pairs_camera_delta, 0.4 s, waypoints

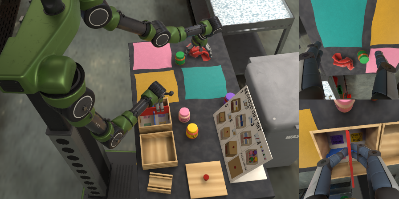R 59 47 1726, 14 64 75, 8 75 -66, 0, tips 0 -8 145, 12 8 146, -12 8 146. L 289 -269 1830, 6 58 81, -100 -2 9, 126, tips 0 75 145, 12 -74 147, -12 -74 147. Base. Camera 1566, -7 -58 -81

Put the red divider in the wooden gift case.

R: position x=+0 y=+3 z=+4 rotation rx=+0.1 ry=+0.0 rz=+0.0 thumb thumb_x=+0 thumb_y=+23 thumb_z=-12 index index_x=+0 index_y=-23 index_z=-12 middle middle_x=+0 middle_y=-24 middle_z=-13 | L: position x=+0 y=+0 z=+0 rotation rx=+0.1 ry=+0.0 rz=+0.0 | base forward=+0 left=+0 turn_left=+0.0
